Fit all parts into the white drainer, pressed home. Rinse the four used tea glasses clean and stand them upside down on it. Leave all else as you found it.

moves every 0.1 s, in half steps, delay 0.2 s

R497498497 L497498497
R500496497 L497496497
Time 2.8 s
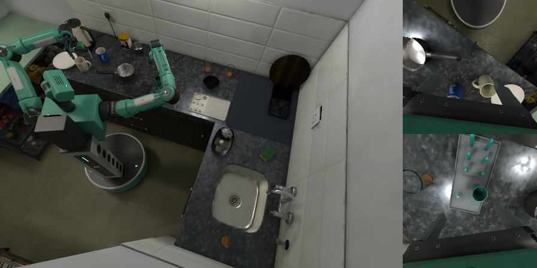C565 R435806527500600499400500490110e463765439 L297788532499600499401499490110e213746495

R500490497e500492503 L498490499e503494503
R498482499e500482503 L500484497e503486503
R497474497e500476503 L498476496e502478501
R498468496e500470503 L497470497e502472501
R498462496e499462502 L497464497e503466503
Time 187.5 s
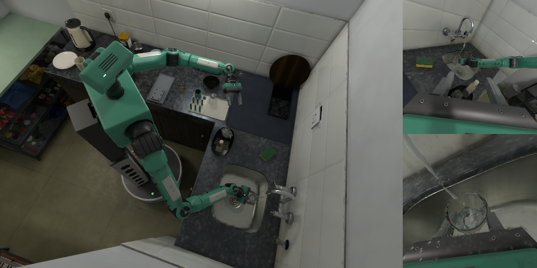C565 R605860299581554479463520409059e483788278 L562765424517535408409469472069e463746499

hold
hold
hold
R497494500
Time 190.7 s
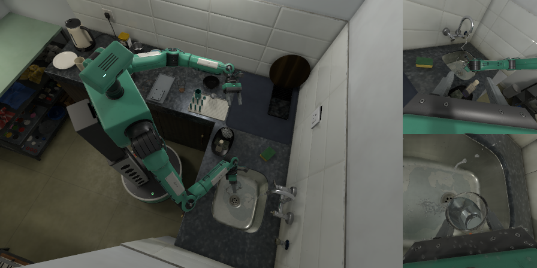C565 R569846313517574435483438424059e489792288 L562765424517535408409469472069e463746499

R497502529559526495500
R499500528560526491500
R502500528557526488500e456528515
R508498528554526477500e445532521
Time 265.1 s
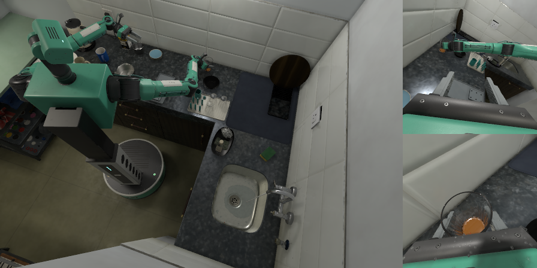C565 R532831570567558547557500418067e490767456 L400764554588535469479470407068e286747503

R469400468
R459414452501502498500
R450430439501504498500
R445440429500504500500
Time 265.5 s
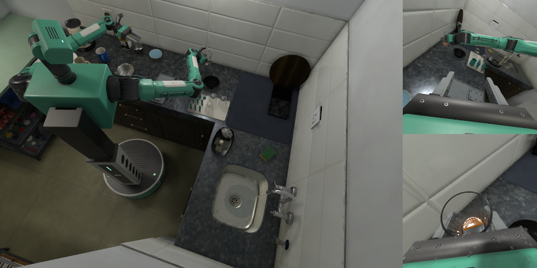C565 R527811565567557547557500418067e499759449 L400764553588535469479470407068e286747503

R442450424500504500500
R440456420500504500500
R438458418498506499500
R438458418498506499500
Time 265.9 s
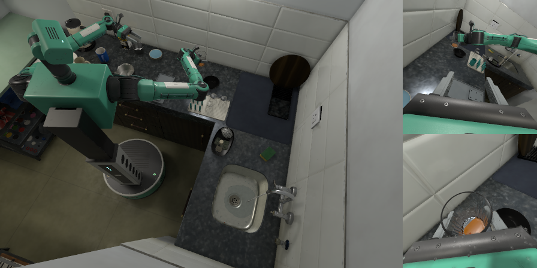C565 R515799549569557545555500416067e507752439 L400764553588535469479470407068e286747503

R439458421500506500500
R440458422
R449464433500504500500
R462474449500504500500
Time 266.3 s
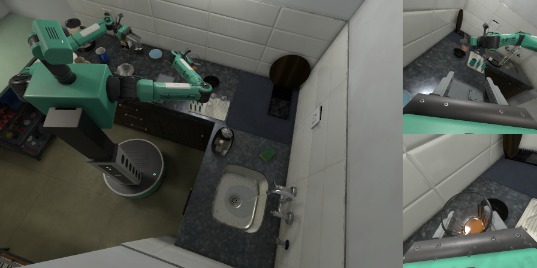C565 R502790532570557542552500414067e512745431 L400764553588535469479470407068e286747503

R479486472
hold
hold
hold
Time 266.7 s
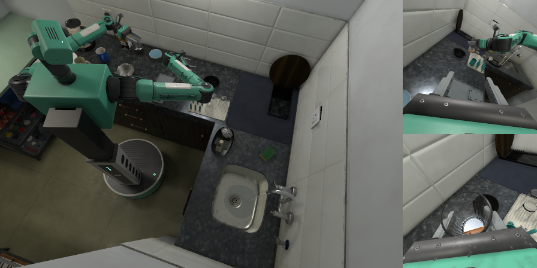C565 R496786523571557541550500414067e513741428 L400764553588535469479470407068e286747503

hold
R495496496 B500498495
B501496487
B502493477
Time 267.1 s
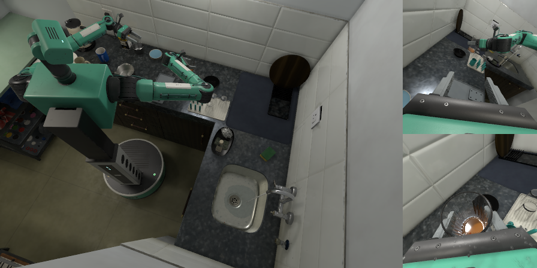C565 R496786523571557541550500413067e513741428 L400764553588535469479470407068e286747503

B502489468
B502486460
B503483451
B503481444
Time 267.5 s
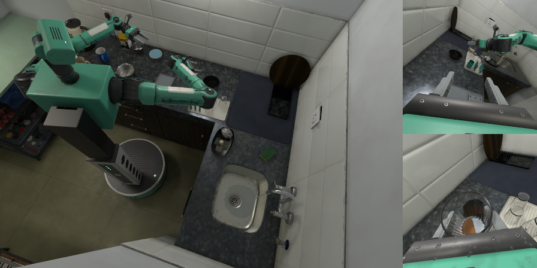C565 R509786512574557535543500410067e518741418 L417764550586535462472470409068e297747508

B503479438
B503478432
B503476428
B503474423
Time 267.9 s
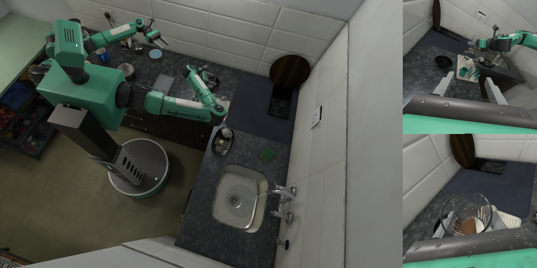C565 R537786484579557521526500404067e529741391 L453764538578535447456470415068e326747518

B503474422
B503474420
B504474420
B504474422
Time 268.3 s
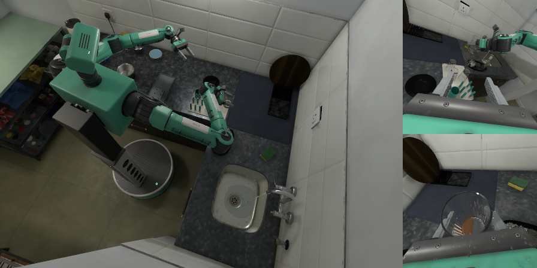C565 R565786440582557502503500400067e535741353 L496764512563535430437470428068e366747522

B503474423
B503476429
B503477432
B503479438
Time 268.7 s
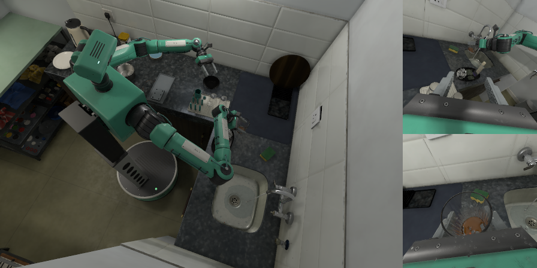C565 R582786390580557483479500402067e532741312 L532764477545535418422470445068e409747517

B503481443
B503484451
B502487459
B502490468
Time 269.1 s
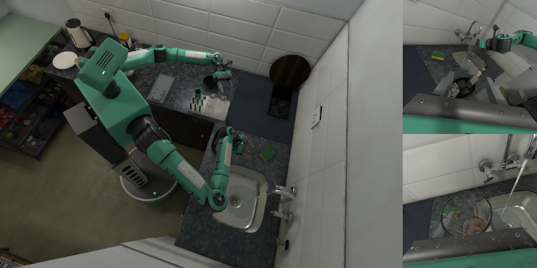C565 R587786349576557468461500408067e523741281 L553764444529535411413470460068e442747506

B501493478
B501495487
hold
hold
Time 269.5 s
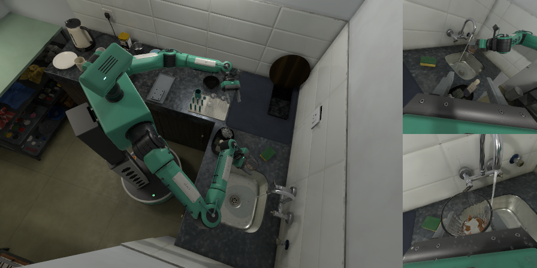C565 R586786330573557462453500412067e516742265 L561764427521535409410470468068e457747497

hold
hold
hold
hold
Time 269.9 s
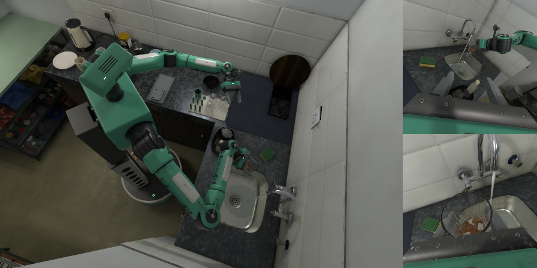C565 R586786330572557461453500412067e515742264 L562764427520535408410470468068e459747496

hold
hold
hold
R496496502
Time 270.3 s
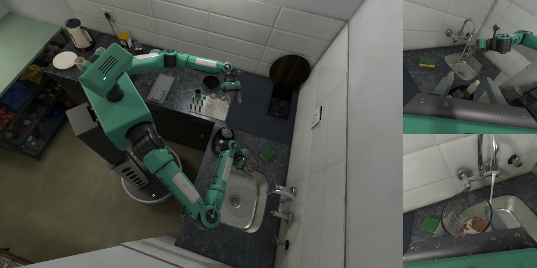C565 R587786329572557461453500412067e515742264 L562764426520535408410470468068e459747496

hold
hold
hold
hold
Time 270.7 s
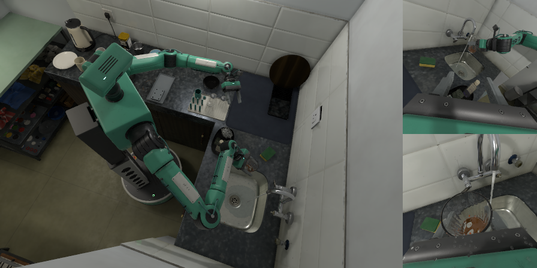C565 R586786330572557461453500412067e515742264 L562764426520535408410470468068e459747496

R499526489518506492500
R500558476537514482500
R500576466546518474500
R501580464549518473500
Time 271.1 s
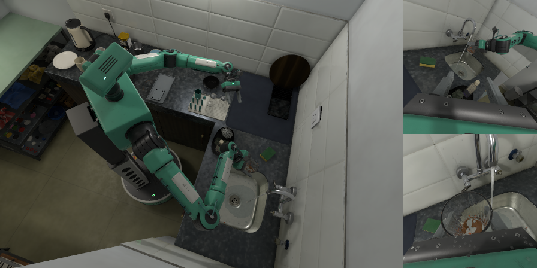C565 R587791328574557464450511414067e514741263 L562764427520535408410470468068e459747496

R501582464551518475500 L496498502
R501582464552520473500
R500582463552520473500
R500582463553518475500
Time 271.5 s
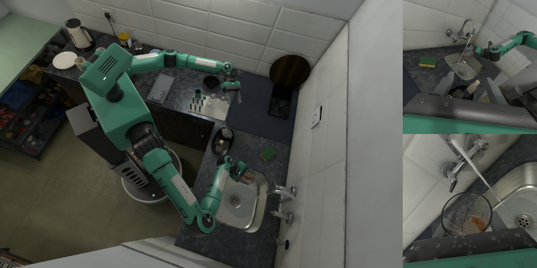C565 R588809320581553474445551433067e509740258 L562764426520535409410470468068e459747496

R501580462555520473500
R501574464552520473500
R501550474552520473500
R502520486555522473500
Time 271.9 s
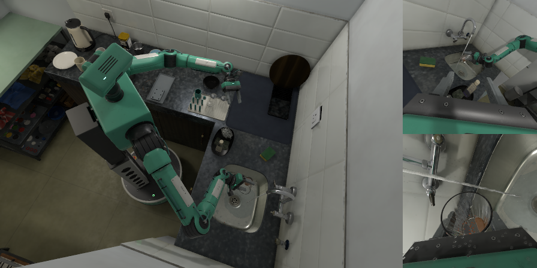C565 R589828312587545482451581469067e503746257 L562764426520535409410470468068e459747496

R502502494553522475500
R503496497551520475500
R503494497552520473500e481540510
R503492497552520473500
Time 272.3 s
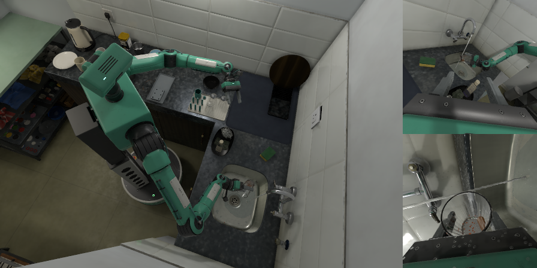C565 R590833309592535483467594511067e497756257 L562764426520535408410470468068e459747496

R503492497544518477500
R500494497533514483500
R498496499519508490500
R497496500504502498500
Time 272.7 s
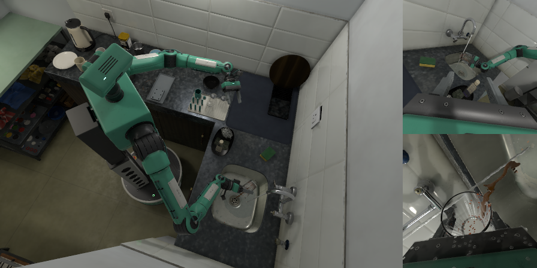C565 R591833308595524480488588547067e493764259 L562764426520535408410470468068e459747496

R496502502488496505500
R495510503474490512500
R493516502463484518500
R492520503455482522500
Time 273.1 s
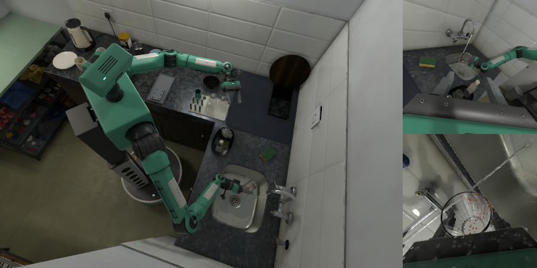C565 R591833308595524479489587548067e492766259 L562764426520535408410470468068e459747496

R492520503451480524500
R492522503449480525500
R492520503451480524500
R490522502451480524500
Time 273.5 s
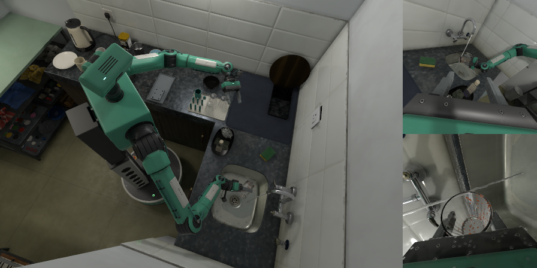C565 R590839308592534483467594510067e495762259 L562764426520535408410470468068e459747496

R490524499451480524500
R493524496451480524500
R495528493451478521500
R499532489450476518500
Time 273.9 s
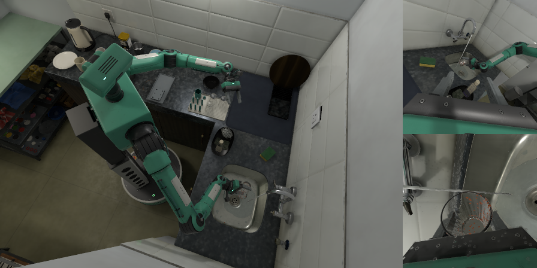C565 R588845308588545482452582469067e499759260 L562764426520535408410470468068e459747496

R500534487452474517500
R500534487450474518500
R499534486450474518500
R505532485453474518500e518506518
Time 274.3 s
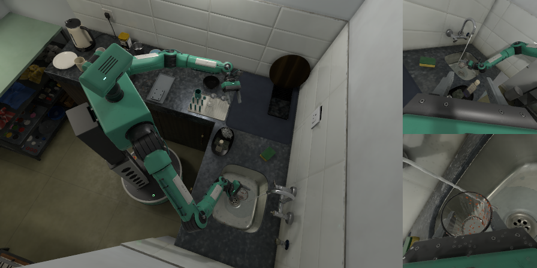C565 R589853306585550481452556433067e502760262 L562764426520535409410470468068e459747496

R524528481460478516500
R549520476470484511500
R565512474484492507500
R568502476496498502500
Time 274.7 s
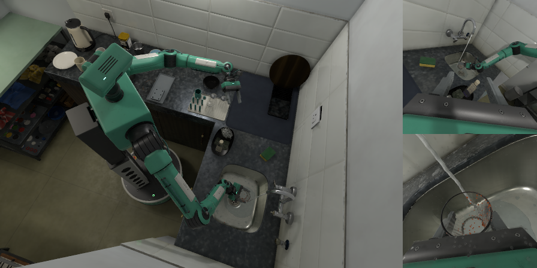C565 R593860302582554479461524411067e505762266 L562764426521535409410470468068e459747496

R539498488
R510494495
hold
hold
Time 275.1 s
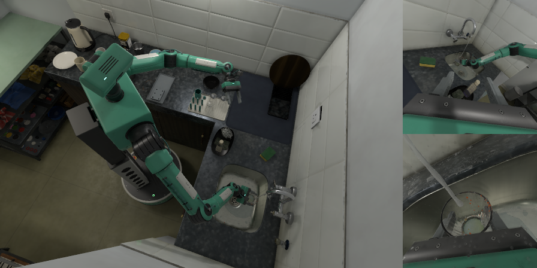C565 R605862298581554478463520409067e508764271 L562764426520535409410470468068e459747496

hold
hold
hold
hold
